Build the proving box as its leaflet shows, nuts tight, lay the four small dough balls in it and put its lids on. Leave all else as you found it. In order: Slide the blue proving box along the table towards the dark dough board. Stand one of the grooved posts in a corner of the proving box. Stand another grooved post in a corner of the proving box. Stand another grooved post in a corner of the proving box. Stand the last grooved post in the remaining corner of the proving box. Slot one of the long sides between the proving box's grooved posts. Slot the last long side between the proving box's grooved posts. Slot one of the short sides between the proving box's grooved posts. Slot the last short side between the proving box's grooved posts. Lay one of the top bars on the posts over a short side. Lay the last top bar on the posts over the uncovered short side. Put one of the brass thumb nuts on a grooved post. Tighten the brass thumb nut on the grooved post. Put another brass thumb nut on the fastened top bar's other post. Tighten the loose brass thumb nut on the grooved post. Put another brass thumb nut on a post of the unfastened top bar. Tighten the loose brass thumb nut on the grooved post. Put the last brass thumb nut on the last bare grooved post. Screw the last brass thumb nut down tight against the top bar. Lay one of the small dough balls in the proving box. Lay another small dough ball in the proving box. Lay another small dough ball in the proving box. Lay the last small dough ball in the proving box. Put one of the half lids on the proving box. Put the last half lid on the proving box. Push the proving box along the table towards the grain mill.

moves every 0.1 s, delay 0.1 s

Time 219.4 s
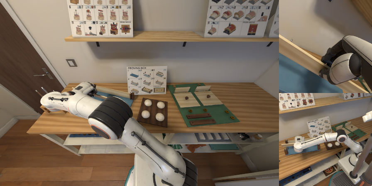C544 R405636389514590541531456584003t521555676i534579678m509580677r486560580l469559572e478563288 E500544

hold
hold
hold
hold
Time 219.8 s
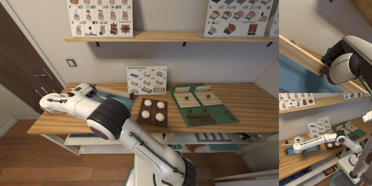C544 R402638388514590542531456584003t521555676i534579678m509580677r486560580l469559572e477564288 E500544

hold
R503499500
hold
hold
hold
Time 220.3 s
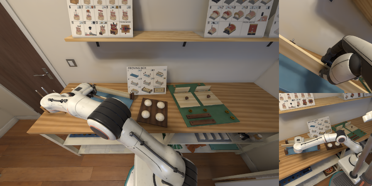C544 R403638389514590542531456584003t521555676i534579678m509580677r486560580l469559572e478563288 E500544

R510500497
R519502495500499499500
R523505494501498498500
R520509495500498498500
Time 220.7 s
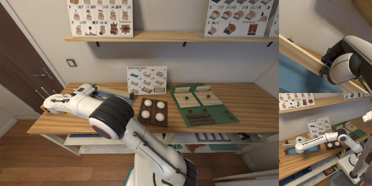C544 R408639387514590542530455584003t521555676i534579678m509580677r486560580l469559572e480560287 E500544

R513515497
R505517499
R501516499
R500510499
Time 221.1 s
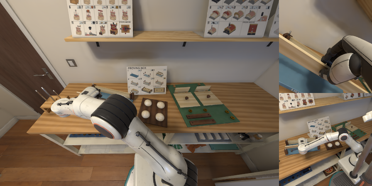C544 R412646386515589542528455585003t521555676i534579678m509580677r486560580l469559572e482558287 E500544

R501504498
R500502496
R500502496
R500502496
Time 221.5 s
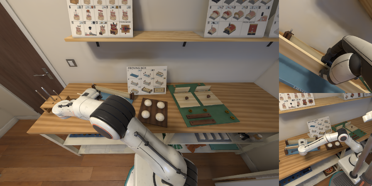C544 R412649386515589542528455585003t521555676i534579678m509580677r486560580l469559572e481560287 E500544

R501501497
R501500497
R501500499498500501500
R502499501494500502500
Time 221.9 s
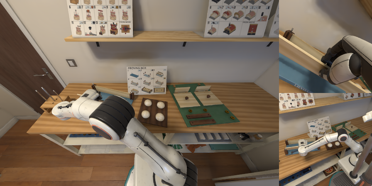C544 R411650385515590542528455585003t521555676i534579678m509580677r486560580l469559572e481560287 E500544

R504497506489500503500
R505497510485500504500
R506499512483500505500
R505500512482500506500
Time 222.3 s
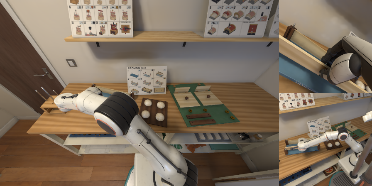C544 R412650387510596526530472591003t521555676i534579678m509579677r486560580l469559572e484558289 E500544

R505501511484500506500
R504501510487500505500
R503499505493499503500
R502498501
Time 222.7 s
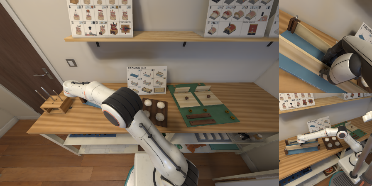C544 R413651390503600505531494595003t521555676i534579678m509579677r486560580l469559572e487559295 E500544

R501498499500500500500
hold
hold
R501500499
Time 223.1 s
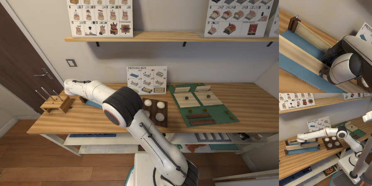C544 R413651391503600504531495595003t521555676i534579678m509579677r486560580l469559572e487559296 E500544

R501502499499500501500
R501508500
R502511500
R501508499
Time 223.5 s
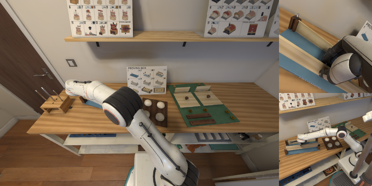C544 R413654391502600503531497595003t521555676i534579678m509579677r486560580l469559572e487560296 E500544

R501501499
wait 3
R501498499
hold
R501498498t501516494i497490496
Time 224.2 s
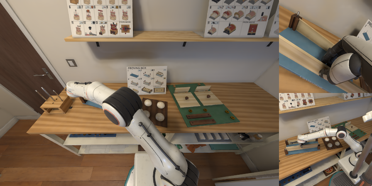C544 R413655391502600503531496595003t521555676i534579678m509579677r486560580l469559572e486560297 E500544

hold
R501498499
hold
hold
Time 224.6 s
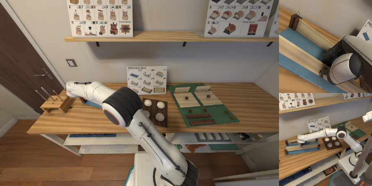C544 R413655390502600503531496595003t521555676i533579677m509579677r486560580l469559572e486560296 E500544

R501500499
R501502499499500500500
R501509499
R501515500
R501519499
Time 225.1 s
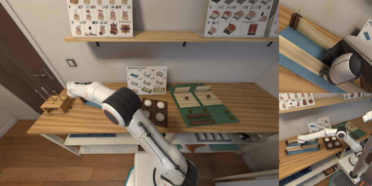C544 R413657391502600502531497595003t521555676i533579677m509579677r486560580l469559572e486561297 E500544

R501519499
R501515499
R502510499
R502504499
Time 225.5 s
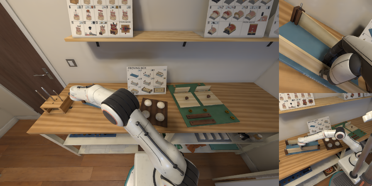C544 R413665390502600502531497595003t521555676i533579677m509579677r486560580l469559572e484563298 E500544

hold
R501500499
hold
Rt502512497i499493498m500494498
Rt501504499i500498499m500498499
Rt500499500i500501500m500501500
Ri500501500
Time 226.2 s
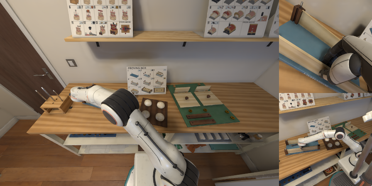C544 R413666391502600502531497595004t521554677i533579678m509580677r486560580l469559572e484564299 E500544

Rt500498500i500502500m500502500
Rt500498500i500502500m500502500
Rt500493500i500506500m500506500r500499502l500499502
Rt500490500i500510500m500509500r500496504
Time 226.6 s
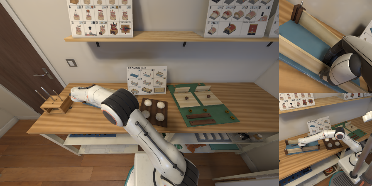C544 R413667391502600502531497595010t521551677i533582678m509582677r486560580l469559572e484564299 E500544

Ri500508500r500498508l501497507
Ri501504500r500499506l501498505
Rr500500504l501497505
Rr500500503l501498504
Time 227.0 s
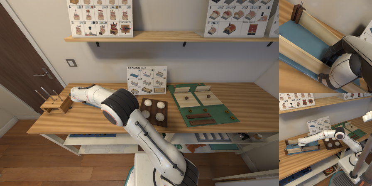C544 R413667391502600502531497595027t521542677i533591678m509591677r486557587l469556579e484564299 E500544

R501497499r500500503
R501486499r500500503l501500502
R502473498r500500503l500501502
R509462494r500500503
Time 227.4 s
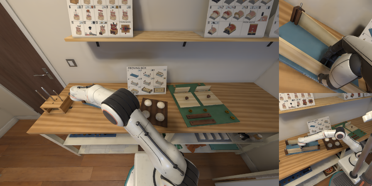C544 R413663390502600502531497595027t521542677i534590678m509591677r486557591l470554582e484563298 E500544

R519460491l500501502
R538469497500498500500
R556484506500497499500t501501500i500501500m500501500
R566494513499497499500i500500501m500500501
